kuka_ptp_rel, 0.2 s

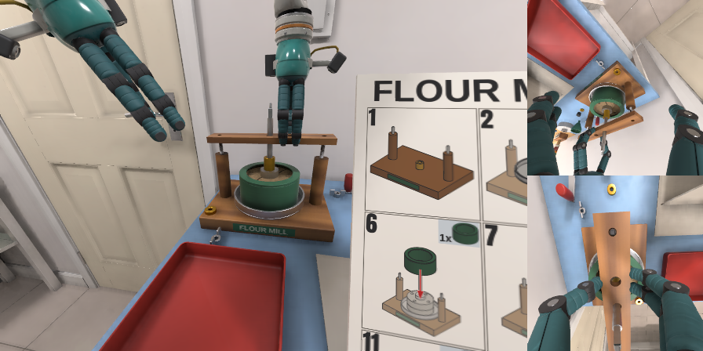R joints 119 50 -112 85 -61 70 70, 522 -159 1000, 0 -2 -100, -92 39 -1, 33, tips 0 -25 145, 12 25 146, -12 26 146. L joints 108 61 -89 103 -71 55 84, 489 61 1038, 16 -39 -91, 93 37 0, 126, tips 0 83 140, 12 -83 142, -12 -83 142. Torso joints 479. Base. Head -14 24. Camera 198 -23 1067, 88 -23 -41, -25 -97 0

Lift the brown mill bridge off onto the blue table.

R: PTP_REL {A1 1.60, A2 0.69, A3 0.85, A4 -0.65, A5 1.01, A6 2.47, A7 -0.67}
R: GRIP(18.3)
